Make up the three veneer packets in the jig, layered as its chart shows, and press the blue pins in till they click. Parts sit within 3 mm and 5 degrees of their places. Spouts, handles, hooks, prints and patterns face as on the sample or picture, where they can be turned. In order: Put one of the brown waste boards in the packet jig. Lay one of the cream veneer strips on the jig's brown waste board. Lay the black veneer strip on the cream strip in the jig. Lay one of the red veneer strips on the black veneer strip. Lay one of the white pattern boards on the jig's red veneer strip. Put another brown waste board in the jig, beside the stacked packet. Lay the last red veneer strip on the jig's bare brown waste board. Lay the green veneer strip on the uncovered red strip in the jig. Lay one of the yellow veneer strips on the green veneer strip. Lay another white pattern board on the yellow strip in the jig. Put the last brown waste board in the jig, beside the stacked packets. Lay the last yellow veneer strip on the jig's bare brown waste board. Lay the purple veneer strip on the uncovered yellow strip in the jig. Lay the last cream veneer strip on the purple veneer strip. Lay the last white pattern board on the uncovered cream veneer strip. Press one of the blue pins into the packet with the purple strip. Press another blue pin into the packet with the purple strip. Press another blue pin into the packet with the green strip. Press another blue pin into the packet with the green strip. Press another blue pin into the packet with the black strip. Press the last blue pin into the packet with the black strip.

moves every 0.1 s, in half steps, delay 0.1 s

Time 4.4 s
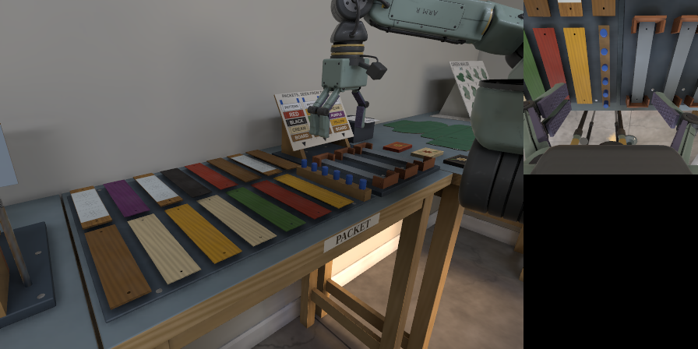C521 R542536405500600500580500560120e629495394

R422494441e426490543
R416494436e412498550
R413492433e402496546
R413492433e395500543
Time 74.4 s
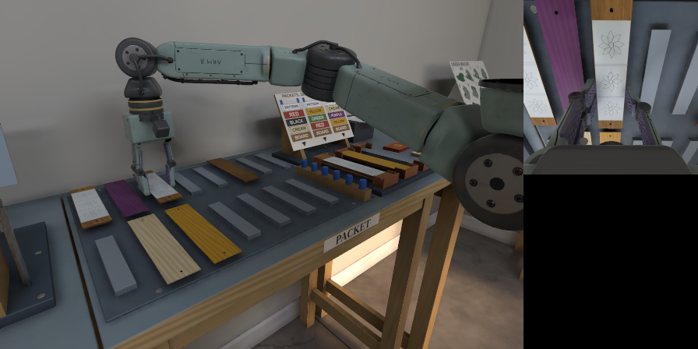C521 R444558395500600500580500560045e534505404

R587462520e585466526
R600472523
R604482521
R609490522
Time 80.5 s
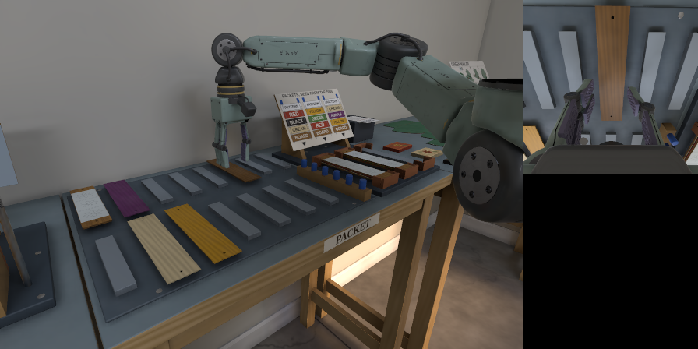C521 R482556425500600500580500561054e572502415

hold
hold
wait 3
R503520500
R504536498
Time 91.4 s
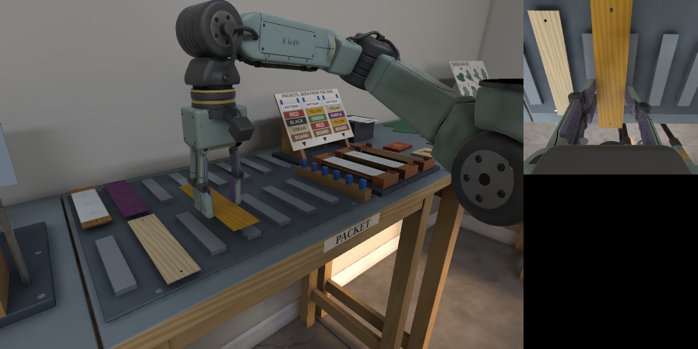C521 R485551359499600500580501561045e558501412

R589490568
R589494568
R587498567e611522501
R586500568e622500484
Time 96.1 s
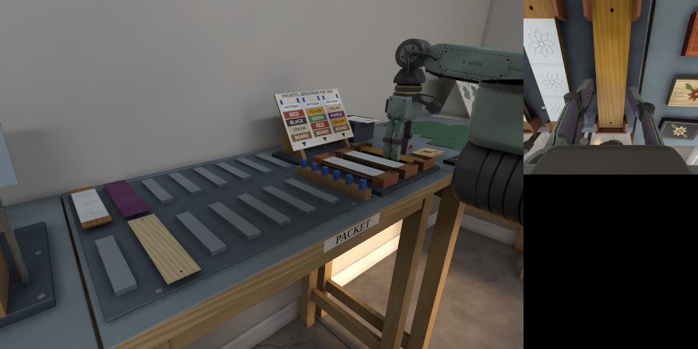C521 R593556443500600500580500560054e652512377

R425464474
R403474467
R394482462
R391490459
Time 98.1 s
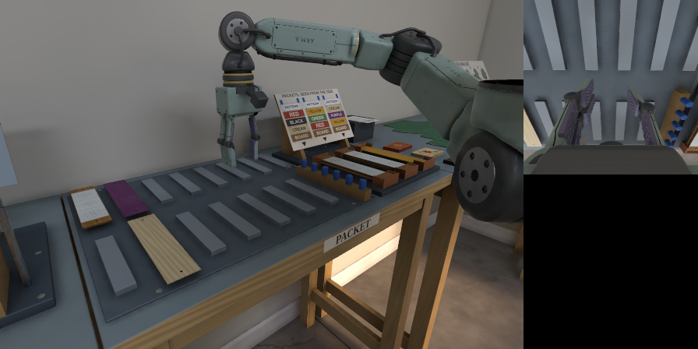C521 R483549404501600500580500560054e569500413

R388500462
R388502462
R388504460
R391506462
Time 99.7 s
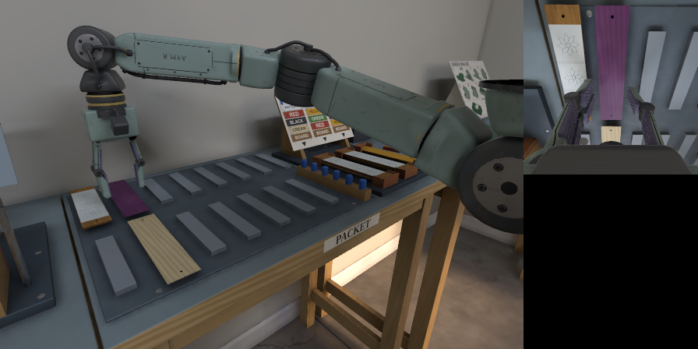C521 R430556385500600500580500560054e519507394

R503528500
R500518500500500500486
R499506502
hold
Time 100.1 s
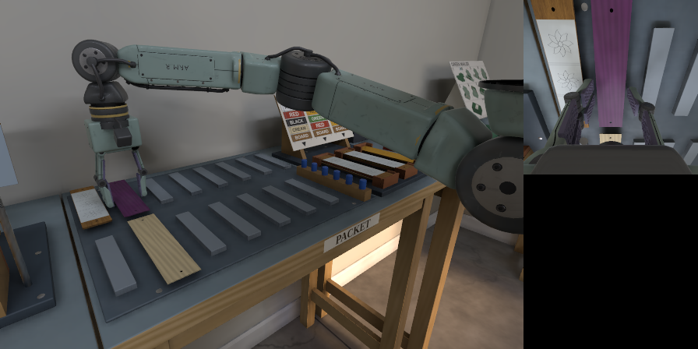C521 R430561385500600500580500560052e520509395

R499500502
R499500502
hold
hold
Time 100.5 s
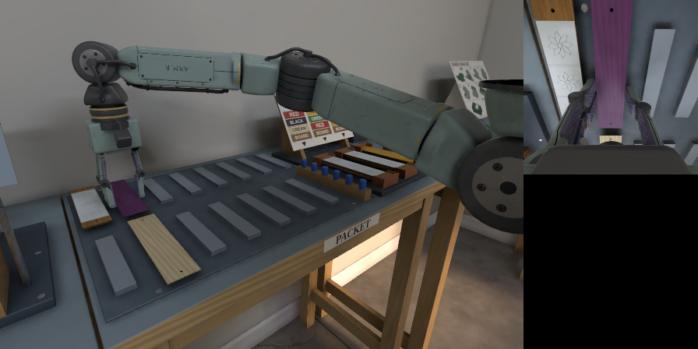C521 R430561385500600500580500560045e520509395

R502486501
R509468502
R534454510
R561450517
R586458524
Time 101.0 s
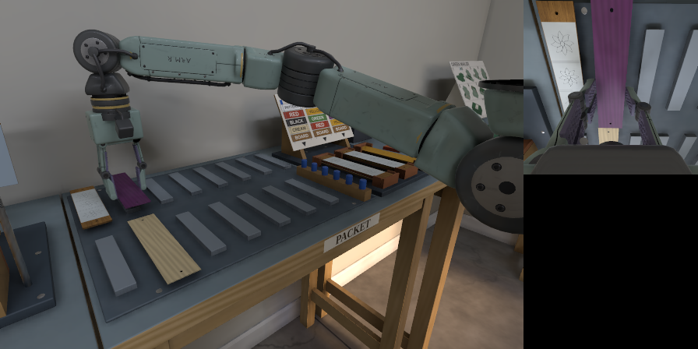C521 R433556386500600500580500561045e522506396

R599470527
R605482530e600476546
R608488529e605478540
R608494529
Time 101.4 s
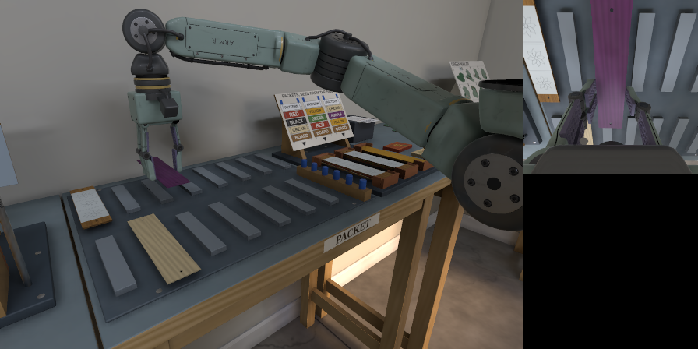C521 R452549391499600501580501560045e541501406

R609498531
R609500531
R608500529
R608500529
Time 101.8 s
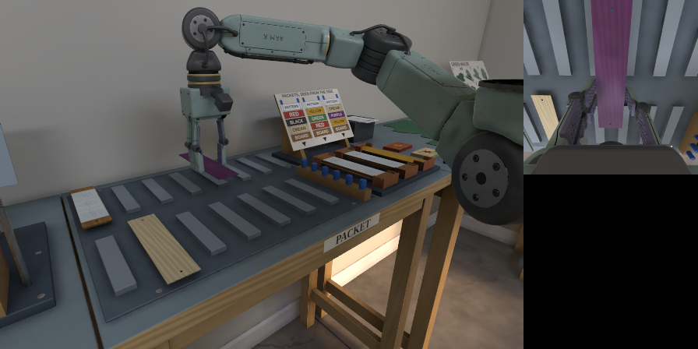C521 R475548398499600500580501560045e564499412

R609500531
R608500529
R609500531
R609500531
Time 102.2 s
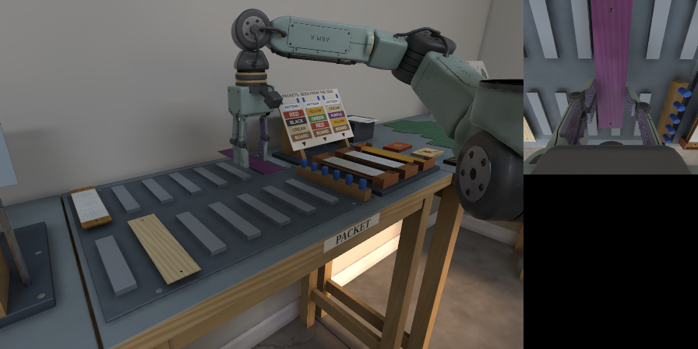C521 R498548404499600500580501560045e587500414

R608500532
R610500534e605514470
R607502537
R606500538
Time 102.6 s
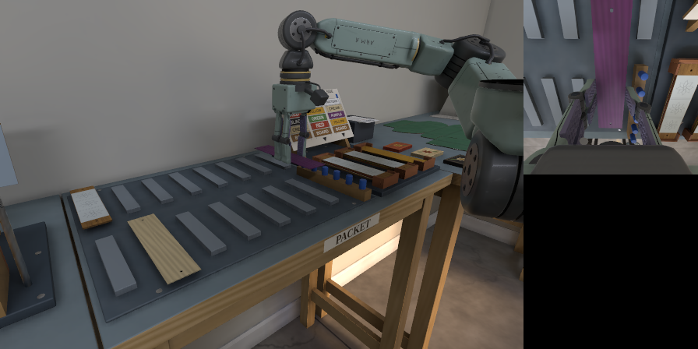C521 R523548411499600500580501560045e615505407

R606500541e587520458
R603500541e581492443
R602500543e575492440
R602500546e567508447
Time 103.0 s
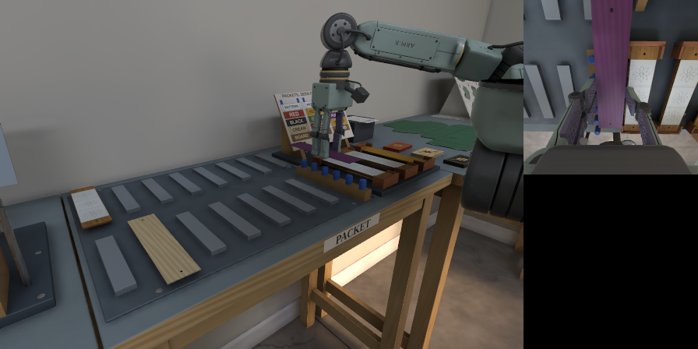C521 R542548419499600500580501561045e629507400

R601500550e558522455
R598502547e550516455
R600504549e545490446
R601504550e540488448
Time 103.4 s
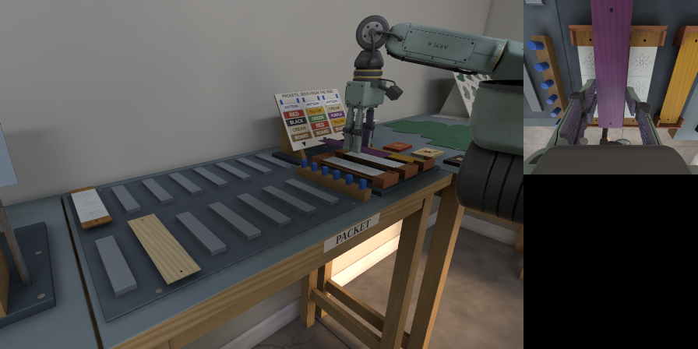C521 R564548429499600500580501561045e642510389

R597506549e533504460
R591512547
R582514542
R560516528
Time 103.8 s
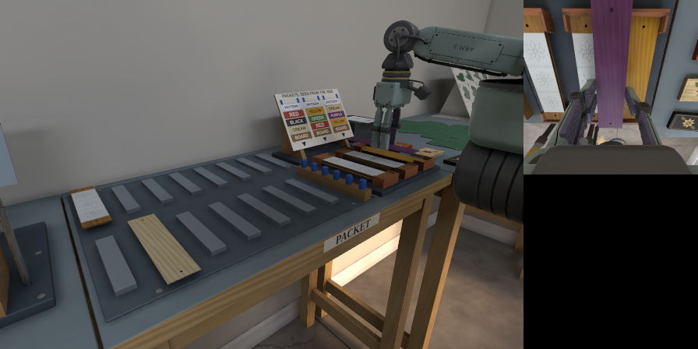C521 R584550439499600499580501560045e650510380

R536520516
R515514507
R503504503
hold
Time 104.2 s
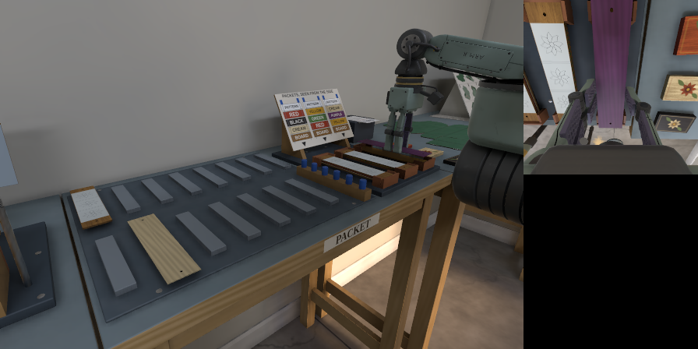C521 R593553443500600500580500560045e652513378

hold
R500512500
R500524500
R500526500
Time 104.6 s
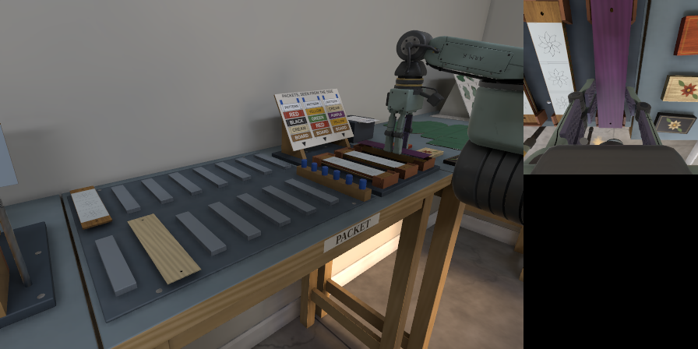C521 R594555443500600500580500561045e652514378

R500518500500500500510
R500508500500500500508
hold
hold
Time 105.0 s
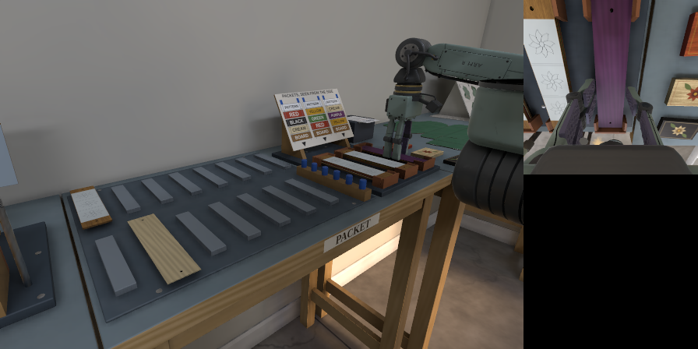C521 R594558443500600500580500561053e653516378

hold
hold
R497486497
R489472491
R465464474
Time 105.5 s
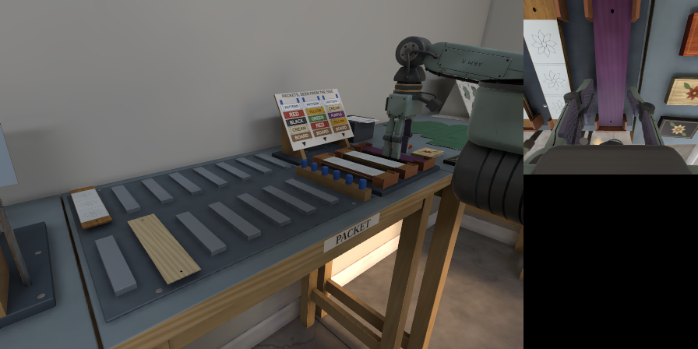C521 R593555442500600500580500560054e652514378

R440468456
R423476442
R415482433e481470513
R412488430
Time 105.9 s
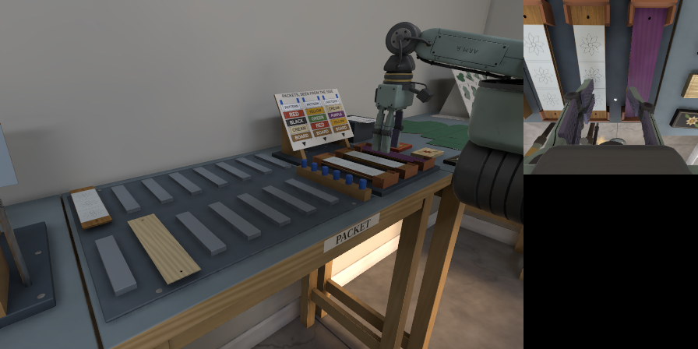C521 R580550433500600500580500560054e650511379

R411494432
R410498431
R410500431e460470532
R411500432e455466533
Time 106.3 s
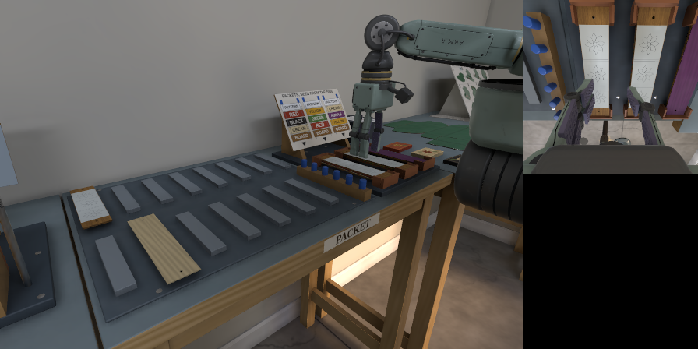C521 R561549418500600500580499560054e645505384

R411500432e447466536
R408500429e439472543
R410500431e432496558
R410500431e420496559
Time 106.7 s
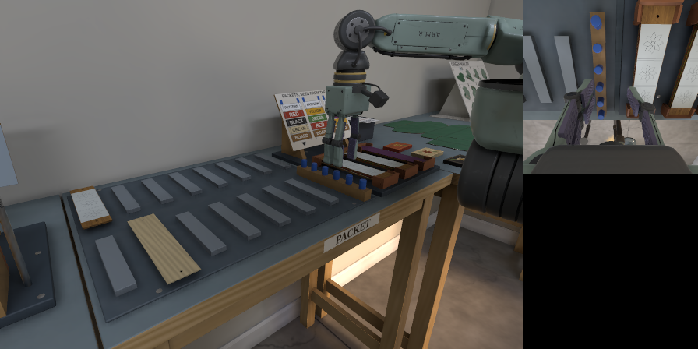C521 R543549404501600500580499560054e634498392

R410500433e412500560
R408500429e400500558
R411500432e394510556
R411500432e385508548
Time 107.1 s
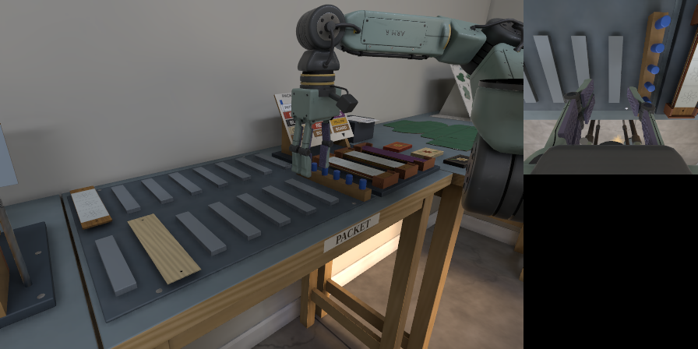C521 R522549387500600500580499560054e609497407

R411500432e384498534
R411500432e376506527
R410500431e375502516
R410500431e373508509
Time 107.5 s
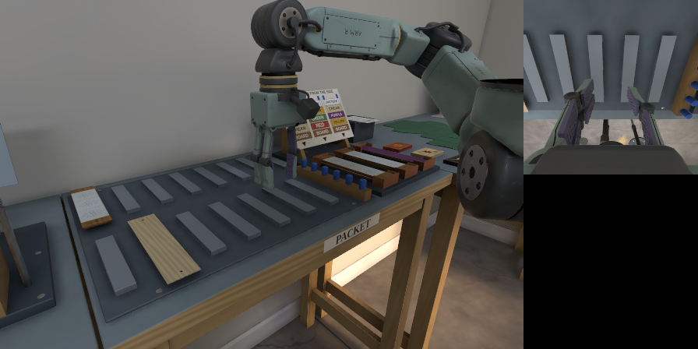C521 R503549373501600500580500561054e583498413

R413500433e375512501
R411502432e380504489
R413504433
R413506433e389506471
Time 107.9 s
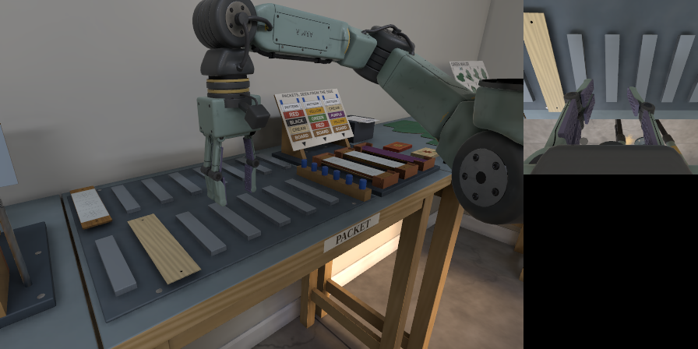C521 R486549360501600500580499560054e562498412

R413510433e385528470
R416518438
R427522445
R449524461
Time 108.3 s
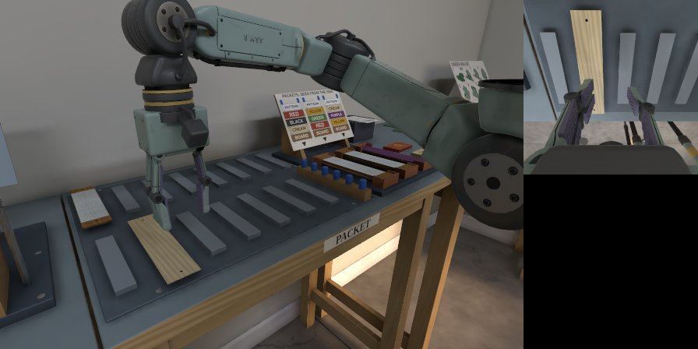C521 R468552346501600500580499560054e539501405

R470526480
R488516495
hold
hold
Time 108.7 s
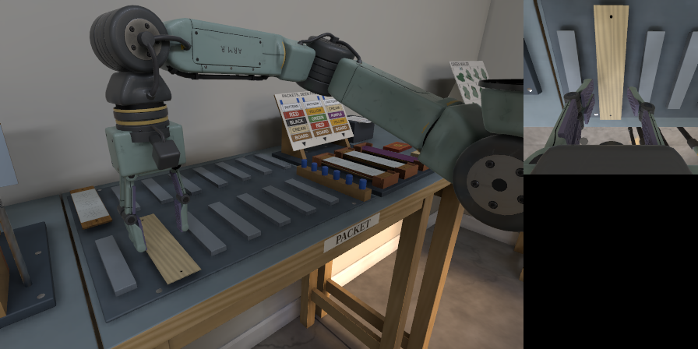C521 R463556342500600500580500560054e531503401

hold
hold
hold
R500518500
R500534497
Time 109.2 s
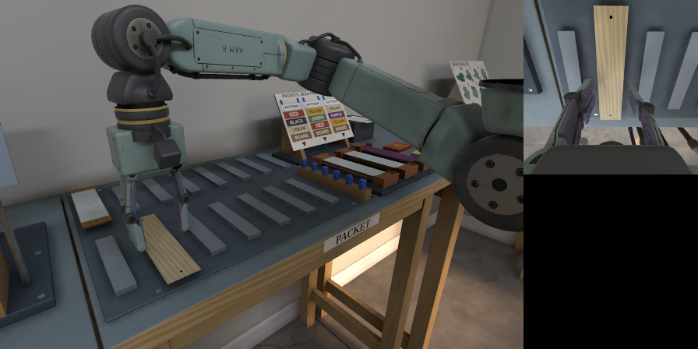C521 R463556342500600500580500560054e531503401

R500532497
R500518500500500500486
R499506502
hold
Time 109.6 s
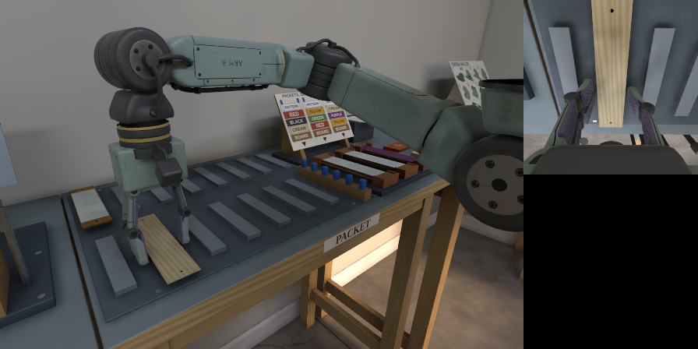C521 R463561342500600500580500560051e530505402

R499500502
hold
hold
hold
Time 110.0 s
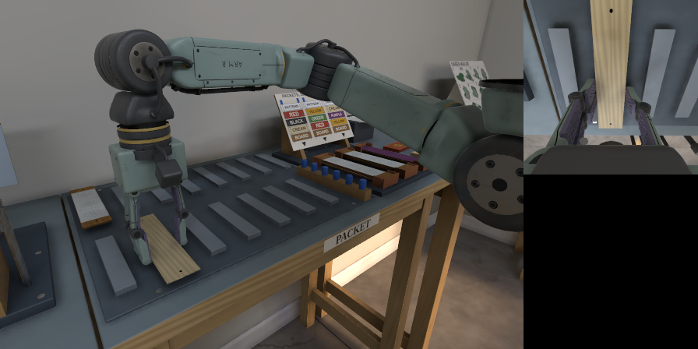C521 R463561342500600500580500560045e530505402

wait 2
R502484501
R508468506
R531456523
R554454542
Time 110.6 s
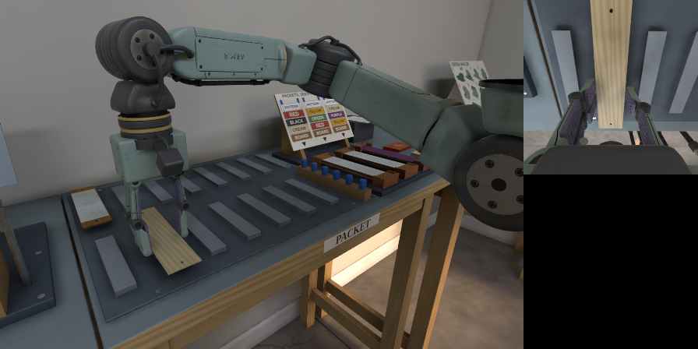C521 R464557343500600500580500561045e531504402

R572462557
R583474563
R589484568
R590490569
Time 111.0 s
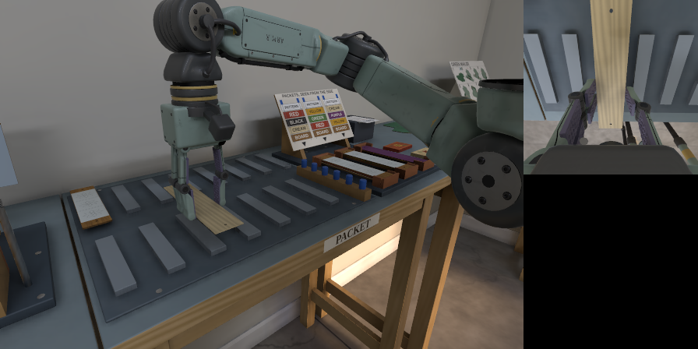C521 R479550355499600500580501561045e548502409

R588496570
R589498571
R589500568
R590500570e619506500
